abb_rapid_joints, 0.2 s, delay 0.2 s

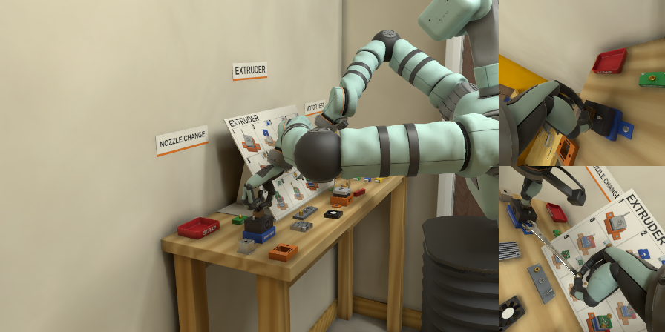R joints 138 66 -122 127 83 -59 109, 502 -137 123, -1 0 -100, 99 10 -1, 0, tips 15 29 91, 15 49 92, 5 29 64. L joints 95 36 -72 93 105 -136 166, 578 80 67, 0 0 -100, -73 -69 -1, 0, tips 16 -31 90, 16 -48 92, 6 -38 53. Torso joints 164. Base. Camera 295 1050 404, 29 -93 -22, -96 -29 -4
T_ROB_R: MoveAbsJ [138.1,65.7,-121.8,127.0,82.7,-58.8,108.5], vmax, fine, tool0;
T_ROB_R: g_MoveTo 0.0;
T_ROB_R: Set_thumb [15.2,28.6,91.0];
T_ROB_R: Set_index [15.4,48.9,92.1];
T_ROB_R: Set_middle [4.6,28.9,64.0];
T_ROB_L: MoveAbsJ [94.8,36.3,-72.2,93.2,104.5,-135.9,165.9], vmax, fine, tool0;
T_ROB_L: g_MoveTo 0.0;
T_ROB_L: Set_thumb [15.5,-30.9,90.0];
T_ROB_L: Set_index [16.1,-48.0,92.3];
T_ROB_L: Set_middle [5.6,-37.6,53.2];
Set_torso [164.3];
Set_base [0.0,0.0,0.0];

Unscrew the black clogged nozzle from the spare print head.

T_ROB_R: Set_thumb [18.7,54.6,70.1];
T_ROB_R: Set_index [21.5,24.7,70.3];
T_ROB_R: Set_middle [4.6,28.9,64.2];
T_ROB_L: MoveAbsJ [93.0,37.1,-70.4,95.0,101.3,-134.3,160.9], vmax, fine, tool0;
T_ROB_L: g_MoveTo 2.4;
T_ROB_L: Set_thumb [15.7,-28.8,89.9];
T_ROB_L: Set_index [16.9,-51.3,92.1];
T_ROB_L: Set_middle [5.7,-37.6,53.2];
Set_base [0.2,-0.1,0.0];
